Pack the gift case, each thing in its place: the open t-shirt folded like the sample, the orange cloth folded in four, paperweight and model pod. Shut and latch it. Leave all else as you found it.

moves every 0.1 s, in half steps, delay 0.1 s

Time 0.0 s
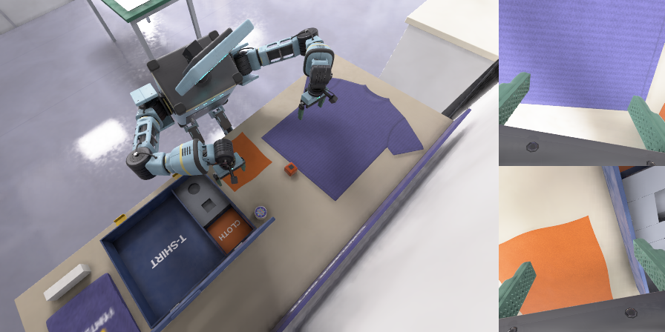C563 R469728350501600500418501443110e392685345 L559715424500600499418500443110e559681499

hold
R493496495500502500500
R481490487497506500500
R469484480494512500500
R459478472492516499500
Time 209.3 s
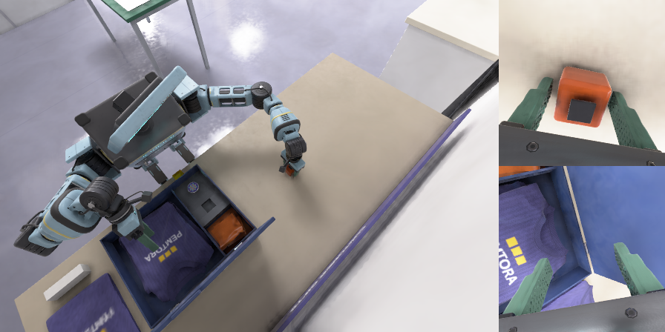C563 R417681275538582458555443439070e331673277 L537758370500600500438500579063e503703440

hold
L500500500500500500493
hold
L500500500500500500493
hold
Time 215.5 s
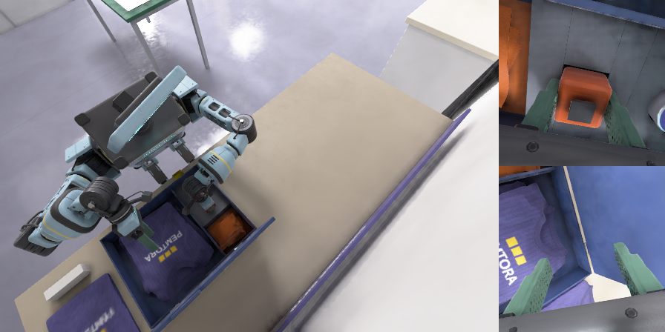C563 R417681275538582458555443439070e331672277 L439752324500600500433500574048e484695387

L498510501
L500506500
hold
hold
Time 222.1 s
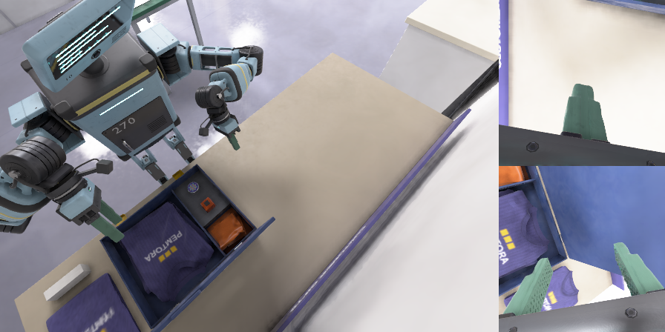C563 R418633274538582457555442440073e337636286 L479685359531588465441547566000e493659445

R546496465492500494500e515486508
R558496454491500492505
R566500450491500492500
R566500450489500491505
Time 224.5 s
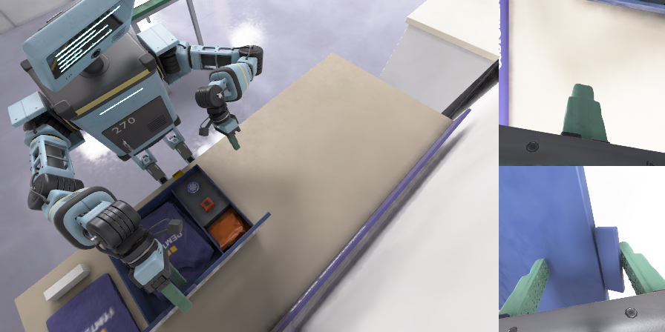C563 R458642242551564442543423453075e363638298 L479684359531588465441547565000e493659445

R477494523
R476498527505500503491
R473494529505502503500
R471496531507500505494
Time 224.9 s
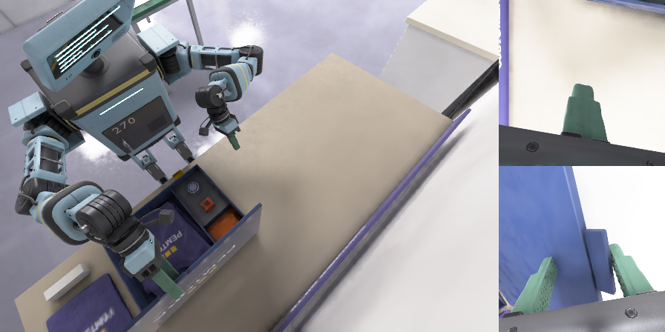C563 R452639248550566444544425451056e357637294 L479684359531588465441547565000e493659445

R469494535
R468496536504500502496
R468496536503500503500
R469500535504500505500
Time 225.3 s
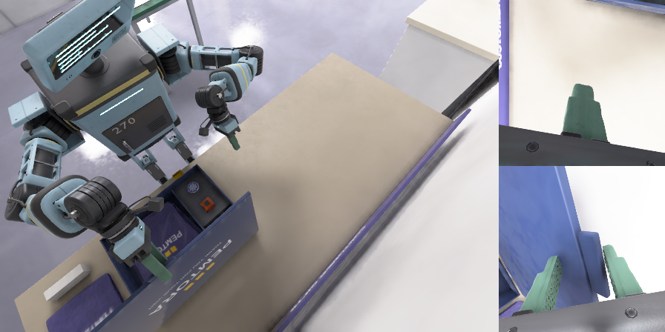C563 R446638255549568446546427450047e351638291 L479684359531588465441547565000e493659445

R469504535
R471508534502500499500
R471510534499500498500
R470510532499500498497
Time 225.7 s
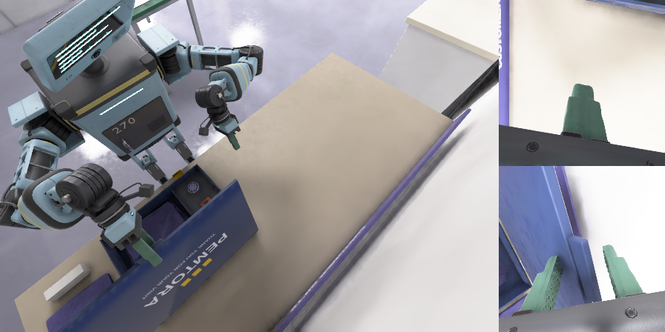C563 R439639262549569446546427449047e344640288 L479684359531588465441547565000e493659445

R472510532499500498500
R472514532
R472514532499500498500e471506491
R471514531
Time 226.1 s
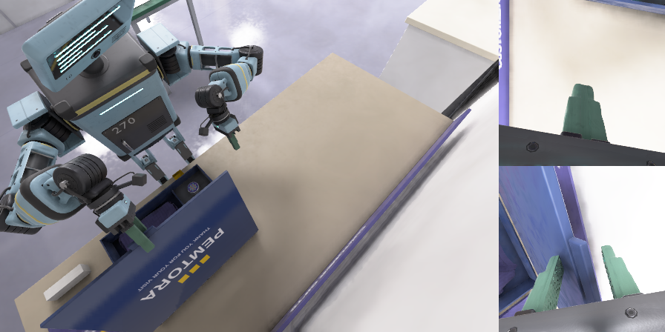C563 R433642270549568445546426450044e338643286 L479684359531588465441547565000e493659445

R471516531499500498500
R472518532499500498497
R472518532499500498500
R472516532499500498495
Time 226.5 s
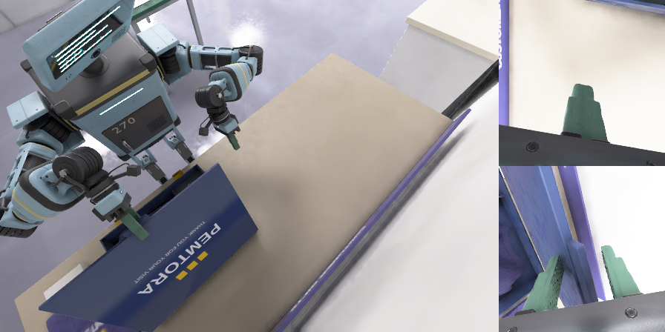C563 R426645277550566444545425451041e333645284 L479684359531588465441547565000e493659445

R472516532499500498500
R472516532497500497500
R472518532
R471518531499500498496
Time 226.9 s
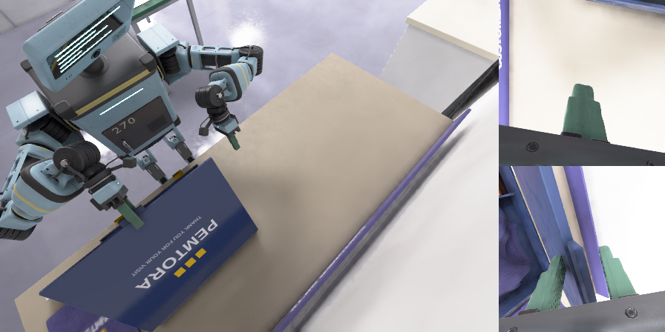C563 R420649284551564443543423453039e329648283 L479684359531588465441547565000e493659445

R473518529499500498500
R476518527499500498500
R479518524
R482516521499500498500
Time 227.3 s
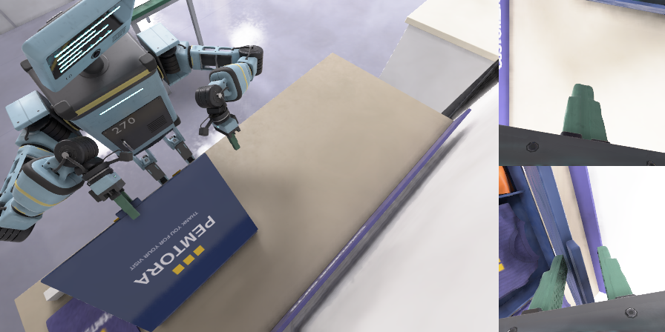C563 R414653290552563442543422453035e326650283 L479684359532588465441547565000e493659445

R485514519
R486512518499500498497
R489510515
R492508509
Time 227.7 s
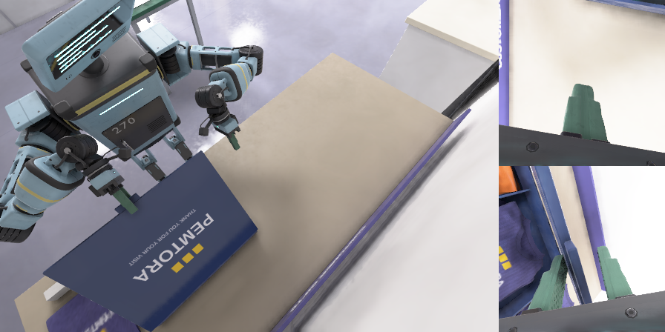C563 R410657294553562442542421454032e324651282 L479684359532588465441547565000e493659445

R497506505
R498502501
hold
hold
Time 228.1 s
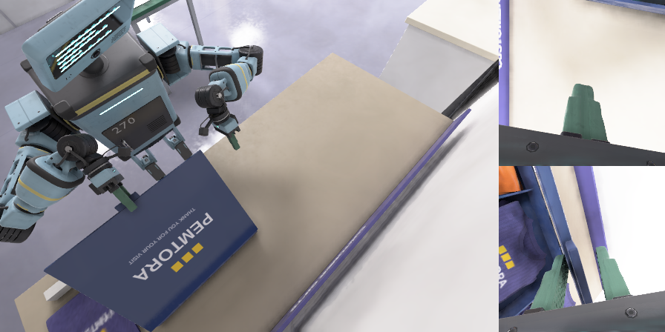C563 R409657295553562442542422454032e324652282 L479684359532588465441547565000e493659445

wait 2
R502500499
R503500497 B499500500
R503500497 B498500500
R505500496 B497500500
R506500495 B496500500
R508500493 B496500500
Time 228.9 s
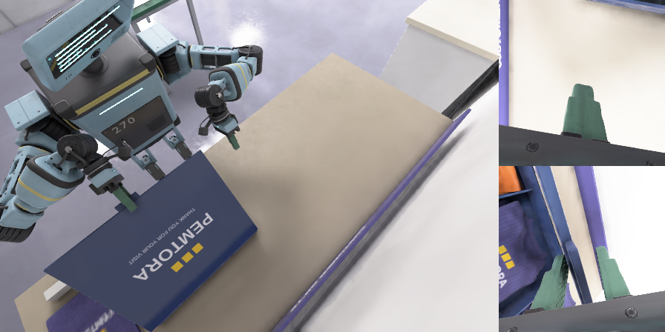C563 R409657295553562442542422454032e323652283 L479684360532588465441547565000e492659446

R506500492 B495500500
R509500489 B494500500
R511500488 B492500500
R511500488 B492500500
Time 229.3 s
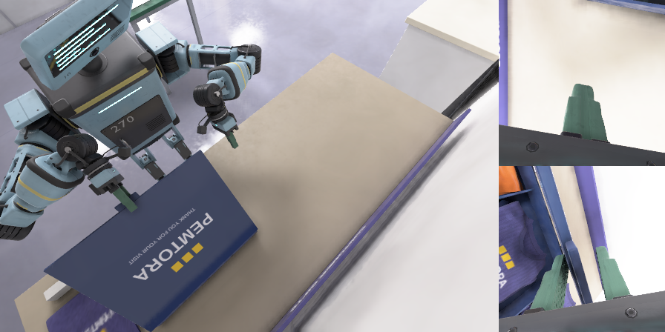C563 R409657295553562442542422454032e322652285 L477684361532588465441547565000e490659448

R511500488e500494500 B491500500
R514498485 B490500500
R514500485 B489500500
R515500484 B489500500
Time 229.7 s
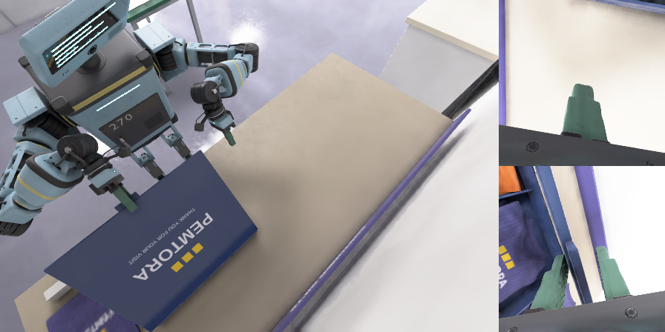C563 R409657295553562442542422454032e319651288 L474684364531588465441547565000e488659451

R515498481 B488500500
R517498480 B488500500
R515500481 B487500500
R517500480 B486500500
